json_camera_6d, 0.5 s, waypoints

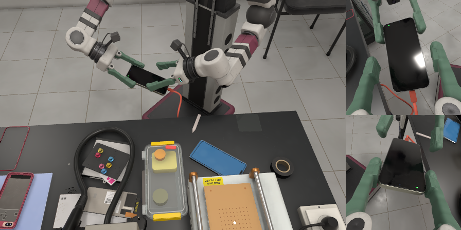R -125 -136 940, 83 49 27, -26 77 -58, 71. L -53 -127 918, -84 11 54, 27 -77 58, 86. Camera 755, 0 -61 -79
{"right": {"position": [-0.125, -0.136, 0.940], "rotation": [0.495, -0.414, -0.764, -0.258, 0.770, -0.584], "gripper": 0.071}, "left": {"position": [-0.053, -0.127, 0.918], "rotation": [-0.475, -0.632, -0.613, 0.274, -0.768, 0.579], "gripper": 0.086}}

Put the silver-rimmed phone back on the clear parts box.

{"right": {"position": [-0.125, -0.136, 0.939], "rotation": [0.492, -0.416, -0.765, -0.258, 0.769, -0.584], "gripper": 0.062}, "left": {"position": [-0.075, -0.126, 0.931], "rotation": [-0.374, -0.642, -0.670, 0.267, -0.766, 0.585], "gripper": 0.089}}
